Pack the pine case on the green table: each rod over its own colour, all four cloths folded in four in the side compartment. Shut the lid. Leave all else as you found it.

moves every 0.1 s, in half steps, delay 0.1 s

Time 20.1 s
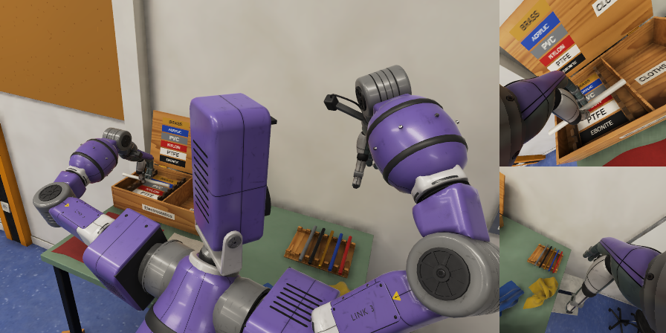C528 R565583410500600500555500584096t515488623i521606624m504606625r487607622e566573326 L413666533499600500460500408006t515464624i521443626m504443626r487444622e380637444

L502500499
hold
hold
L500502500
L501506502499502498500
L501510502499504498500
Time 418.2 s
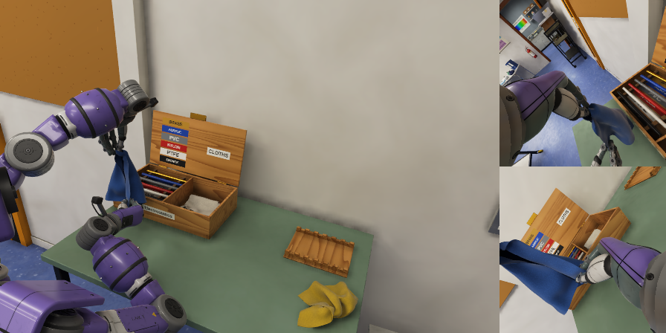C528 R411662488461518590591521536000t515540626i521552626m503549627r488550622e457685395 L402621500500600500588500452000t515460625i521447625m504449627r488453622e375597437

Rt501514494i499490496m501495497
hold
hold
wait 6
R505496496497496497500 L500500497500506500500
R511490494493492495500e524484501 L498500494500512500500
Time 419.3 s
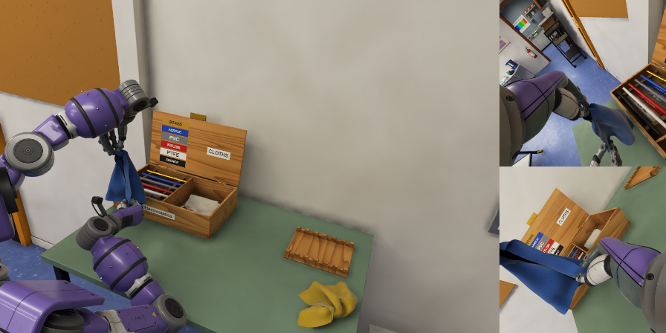C528 R411662488460518590591521536000t516540625i522551626m504548626r488547621e457685395 L403621500499600500587500451000t515460625i521447625m504449627r488453622e375597437

R515484490490490490500e532474502 L497500490500520500500
R518480488486486486500 L497500487500526500500e435464509
R518478488485484484500 L496498485500528500500e435472509
R520478489484484487500 L496500485502528499500e443478510
R520478487484484487500i498491497 L497500484500528500500e447486507
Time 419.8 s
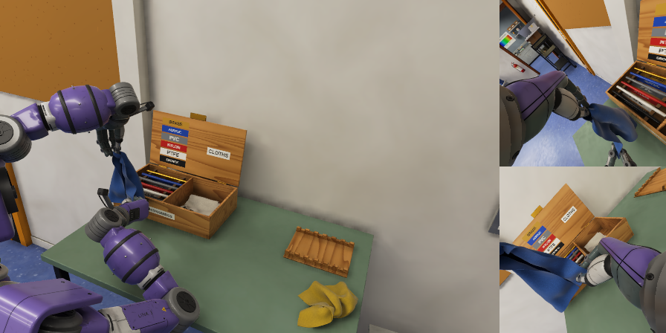C528 R415658485453532582588515544000t516541625i522551626m504548626r488547621e465679395 L402621497499600501575501434000t515460625i521447625m504449627r488453622e361589438

R522476485485484484500 L497498484500530500500e449488507
R520478487485484484500 L496500485500528500500
R520478487485484484500 L494502487500528500500
R519476485483484483500 L496502485500528500500
R517476483485484481500 L496504485500528500500
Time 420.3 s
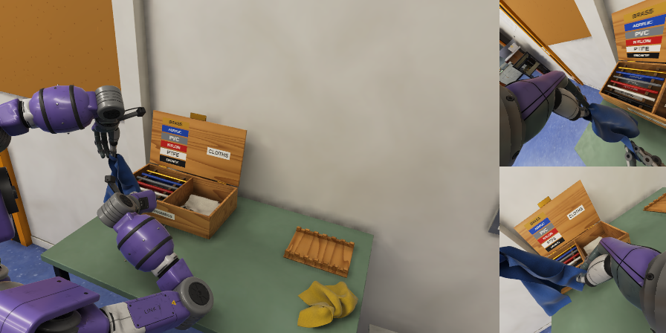C528 R420653480448550569583510555000t515541625i521551626m504547625r488547621e473669395 L401621493499600502555502416000t515460625i521447625m504449627r488453622e348585440

R517476483485484481500 L496504485500528500500
R517476483485484481500 L496504485500526500500e459510513
R517476483487484480500 L496504485500524500500e461520519
R516476482487484480500 L494506487500524500500e461522519
R515476480487482480500 L496506485502526499500e463518514
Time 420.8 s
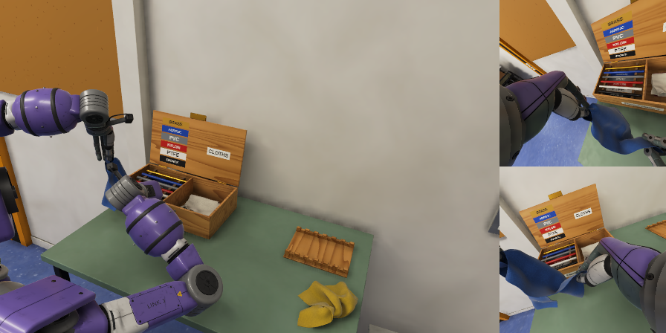C528 R425647475450568553575504566000t515541625i521551626m504547625r488547621e479658395 L400622489499600503532503405000t515460625i521447625m504449627r488453622e337587442

R513476482487484480500 L496506485503526500500e466518512
R515478483485484481500 L495506484501524502500e467522514
R513476482487484480500 L496508485500524500500e469520512
R513476482487484480500 L494506487500524500500e470520511
R513476482488484479500 L494508487500524500500e472526513
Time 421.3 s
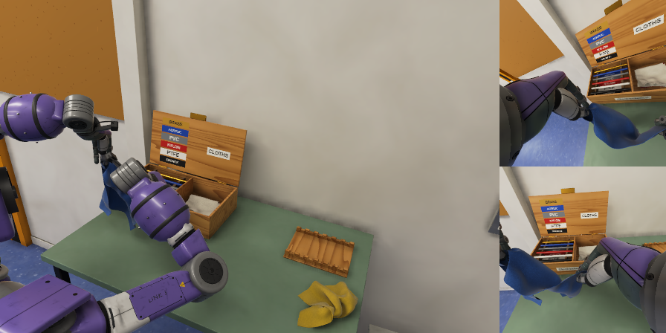C528 R429641469457582537565500576000t515541625i521551626m504547625r488547621e482648395 L399624485500600505509504401000t515460625i521447625m504449627r488453622e328592446

R512474483488484479500 L494506487500524500500e470524511
R509476482490486478500 L494508487500524500500
R509474482490486478500e505450496 L495508484502526499500e469522507
R507476484490486478500e510442490 L493510485502526499500e473530511
R509474482491486476500e507438487 L493508485500524500500e473528509
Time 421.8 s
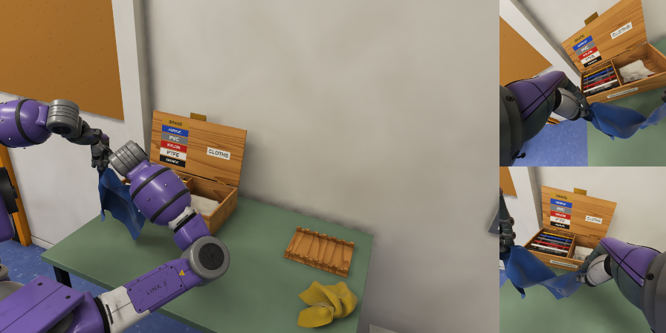C528 R432635464471593522553496585000t515541625i521551626m504547625r488547621e482637395 L397626481501600506486506401000t515460625i521447625m504449627r488453622e320598448

R507474484491486476500e504442486 L494508487500524500500e474518503
R507476484492486478500e500444487 L494508487500524500500
R506474482492486478500e499444486 L493508485500524500500
R506476482491486476500e495454491 L493510485500524500500
R506476482492486478500e494458492 L494508487502522499500e477520503
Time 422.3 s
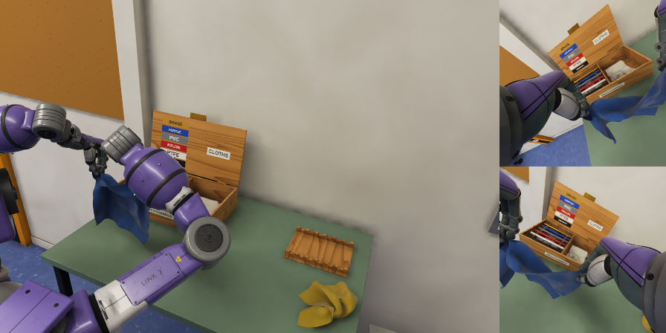C528 R435628459490599512540493591000t515541625i521551626m504547625r488547621e483621392 L396628477503600506464506407000t515460625i521447625m504449627r488453622e313604449

R504480486493490482500e495464491 L494506489502518499500e484524505
R504486492494494487500e497472493 L495506494500512500500e489524506
R502492496497496493500e496482495 L497502497498508501500
hold
L502500499500500500500
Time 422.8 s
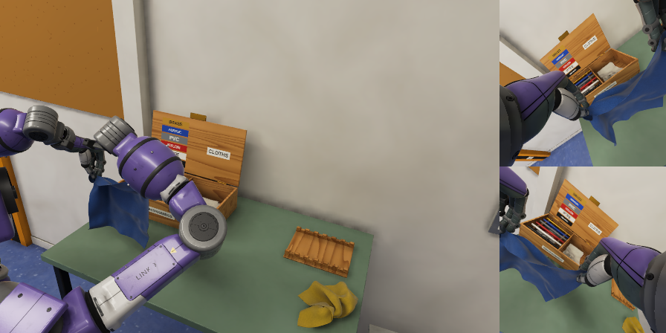C528 R436625456502600507532493594000t515541625i521551626m504547625r488547621e482613390 L394629475503600506452507413000t515460625i521447625m504449627r488453622e309609450

hold
hold
hold
hold
hold
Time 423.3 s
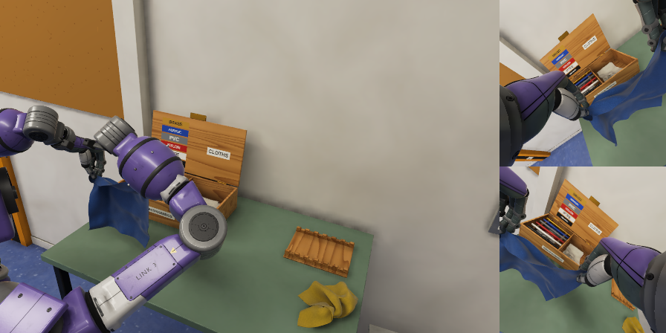C528 R436625456502600507532493594000t515541625i521551626m504547625r488547621e482612390 L394629474504600506452507412000t515460625i521447625m504449627r488453622e309609450

hold
hold
hold
hold
hold
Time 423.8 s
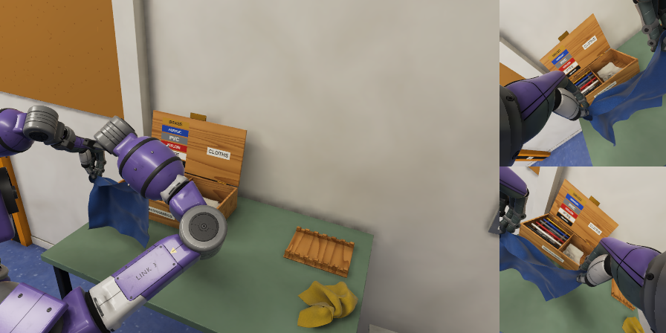C528 R436625456502600507532493594000t515541625i521551626m504547625r488547621e482612390 L394629474504600506452507412000t515460625i521447625m504449627r488453622e309609450

hold
hold
B500504500
B501510500
L497502503 B501518500
B501523500
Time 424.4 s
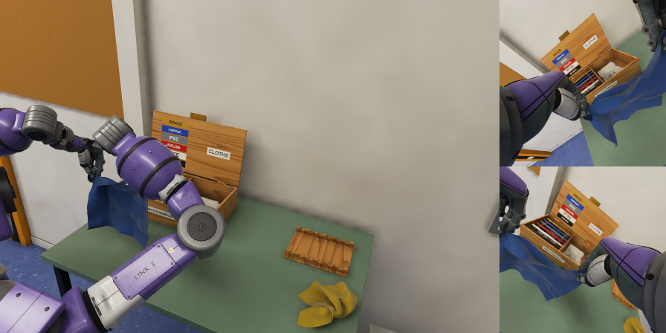C528 R434625457502600507532493594000t515541625i521551626m504547625r488547621e481612390 L393629475503600506452507412000t515460625i521447625m504449627r488453622e308609451

B502528501
B502532501
B502534500
B502535500
B502535501
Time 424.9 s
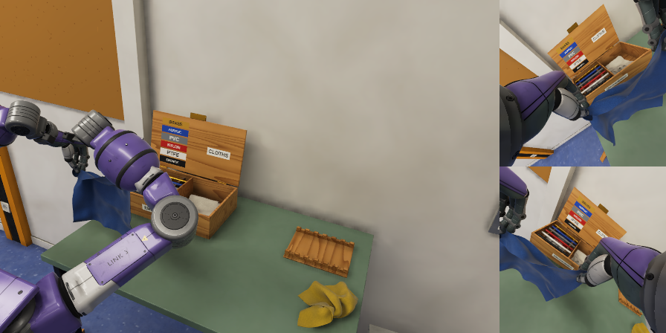C528 R419625465502600507532493594000t515541625i521551626m504547625r488547621e467613397 L377630483503600506452507412000t515460625i521447625m504449627r488453622e294609458

B502533501
B502531500
B502527500
B501522500
B501515500
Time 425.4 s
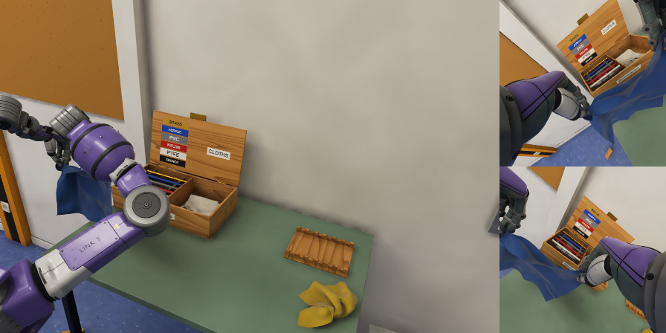C528 R404625472502600507532493594000t515541625i521551626m504547625r488547621e451612406 L362630491504600506452507412000t515460625i521447625m504449627r488453622e278609466

B500509500
hold
hold
hold
hold
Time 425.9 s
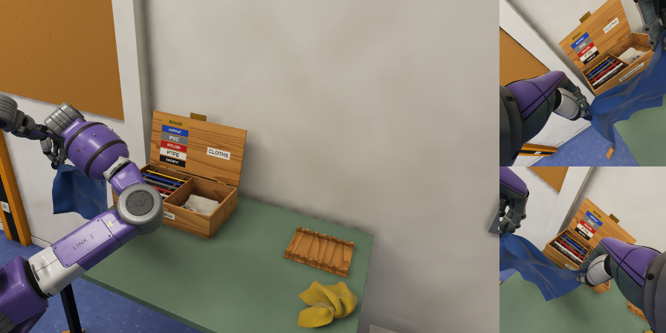C528 R401625473502600507532493594000t515541625i521551626m504547625r488547621e447612407 L359630492504600506452507412000t515460625i521447625m504449627r488453622e274609467

hold
hold
hold
hold
R500502497 L499502498
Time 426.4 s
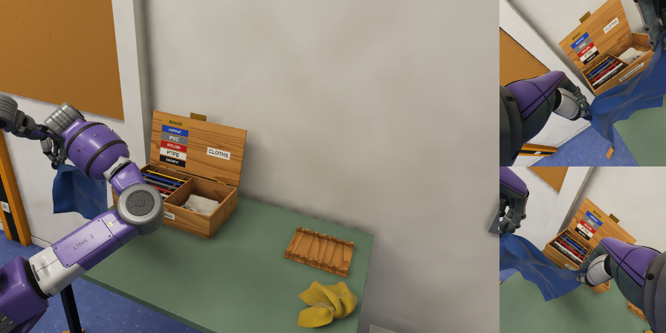C528 R401625474502600507532493594000t515541625i521551626m504547625r488547621e447612407 L359630492503600506452507412000t515460625i521447625m504449627r488453622e274609467

R502506493 L497506497
R505510491 L497510493
R506514488 L495514491
R506514488 L495514491
R504514486 L494514492
